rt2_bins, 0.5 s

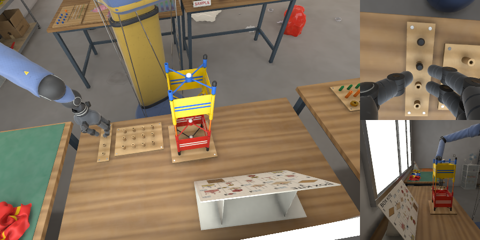R 457 -512 74, -1 6 -100, 42 91 5, 22, tips 0 -23 177, 15 22 178, -15 21 178. Base. Camera 1150 -404 869, -54 27 -80, 53 85 -7

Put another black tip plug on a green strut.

0 127 129 103 128 128 128 218 128 128 128 128 128 128 128 128 128 128 128 128
